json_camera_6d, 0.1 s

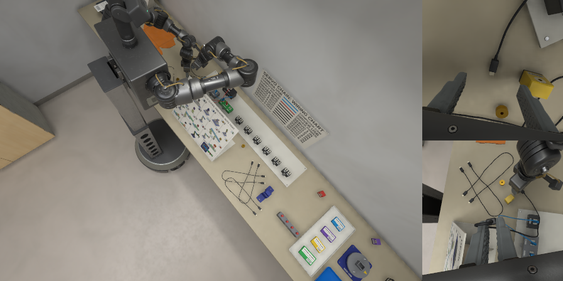R -107 -469 1367, -46 5 89, 52 -80 31, 12. L -183 -535 1699, -6 32 94, -1 95 -33, 72. Base. Camera 2284, 6 -32 -94
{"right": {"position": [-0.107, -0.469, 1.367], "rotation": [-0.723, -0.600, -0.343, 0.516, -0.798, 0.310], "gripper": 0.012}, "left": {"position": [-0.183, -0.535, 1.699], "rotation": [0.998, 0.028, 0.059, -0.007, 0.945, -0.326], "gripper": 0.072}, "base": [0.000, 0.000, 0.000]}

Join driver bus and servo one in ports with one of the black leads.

{"right": {"position": [-0.106, -0.468, 1.367], "rotation": [-0.722, -0.600, -0.343, 0.516, -0.798, 0.310], "gripper": 0.000}, "left": {"position": [-0.183, -0.533, 1.704], "rotation": [0.998, 0.028, 0.059, -0.007, 0.945, -0.326], "gripper": 0.032}, "base": [0.000, 0.000, 0.000]}
